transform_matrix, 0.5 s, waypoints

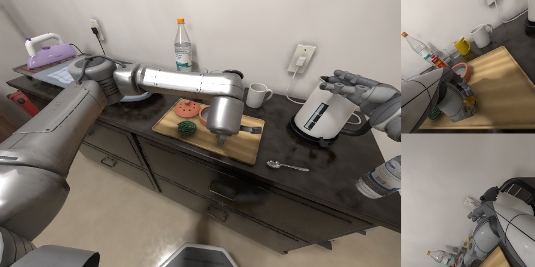R 515 -276 282, 65 76 4, 75 -63 -20, 104, tips 9 -10 133, 25 112 135, 7 113 135, -11 113 131. L 516 -25 34, 4 0 -100, -100 -7 -4, 21, tips 15 -32 134, 26 -69 135, 7 -69 135, -11 -44 65. Camera 134 7 461, 68 8 -73, 11 -99 0
right matrix: 0.130 0.753 0.645 0.515 -0.157 -0.627 0.763 -0.276 0.979 -0.201 0.037 0.282; gripper: 0.104; thumb: 0.009 -0.010 0.133; index: 0.025 0.112 0.135; middle: 0.007 0.113 0.135; ring: -0.011 0.113 0.131
left matrix: 0.071 -0.997 0.035 0.516 -0.997 -0.071 0.004 -0.025 -0.002 -0.036 -0.999 0.034; gripper: 0.021; thumb: 0.015 -0.032 0.134; index: 0.026 -0.069 0.135; middle: 0.007 -0.069 0.135; ring: -0.011 -0.044 0.065

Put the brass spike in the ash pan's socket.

right matrix: 0.129 0.753 0.645 0.515 -0.156 -0.627 0.763 -0.276 0.979 -0.199 0.037 0.282
left matrix: 0.071 -0.997 0.035 0.570 -0.997 -0.071 0.005 -0.012 -0.002 -0.035 -0.999 0.070; gripper: 0.006; thumb: 0.016 -0.041 0.132; index: 0.025 -0.062 0.134; middle: 0.007 -0.065 0.134; ring: -0.011 -0.045 0.061
